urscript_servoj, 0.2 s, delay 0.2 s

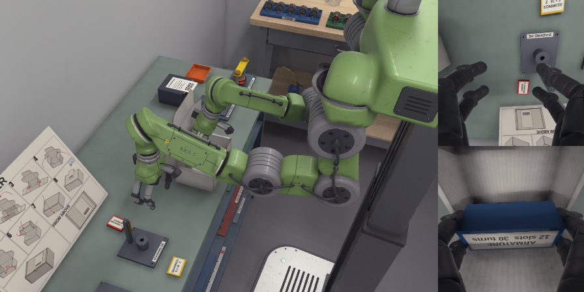R joints -29 -19 69 59 30 -113 -32, 513 1 971, 32 3 -95, -10 100 0, 112, tips 18 -66 147, 18 63 147, -18 63 147, -18 -64 147. L joints 12 -13 83 43 60 -148 -42, 502 289 1027, 0 0 -100, 1 100 0, 63, tips 19 40 147, 18 -39 147, -18 -39 147, -18 39 147. Torso joints 793. Base. Camera 56 866 1921, 28 -65 -70, -91 -42 2
servoj([-0.4983, -0.3247, 1.2046, 1.0355, 0.5164, -1.9681, -0.5521]) # right
rq_move(28) # right
set_thumb([0.018, -0.066, 0.147]) # right
set_index([0.018, 0.063, 0.147]) # right
set_middle([-0.018, 0.063, 0.147]) # right
set_ring([-0.018, -0.064, 0.147]) # right
servoj([0.2135, -0.2222, 1.4509, 0.7440, 1.0550, -2.5874, -0.7386]) # left
rq_move(128) # left
set_thumb([0.019, 0.040, 0.147]) # left
set_index([0.018, -0.039, 0.147]) # left
set_middle([-0.018, -0.039, 0.147]) # left
set_ring([-0.018, 0.039, 0.147]) # left
set_torso([0.793])
set_base([0.000, 0.000, 0.0000])

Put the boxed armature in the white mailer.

servoj([-0.4963, -0.2894, 1.0571, 1.0049, 0.4167, -1.7654, -0.6345]) # right
rq_move(58) # right
set_thumb([0.018, -0.045, 0.150]) # right
set_index([0.018, 0.020, 0.146]) # right
set_middle([-0.018, 0.022, 0.147]) # right
set_ring([-0.018, -0.023, 0.147]) # right
servoj([0.2140, -0.2240, 1.4536, 0.7443, 1.0560, -2.5891, -0.7382]) # left
rq_move(127) # left
set_index([0.018, -0.040, 0.147]) # left
set_middle([-0.018, -0.040, 0.147]) # left
set_ring([-0.018, 0.040, 0.147]) # left
set_base([0.000, 0.000, -0.0006])
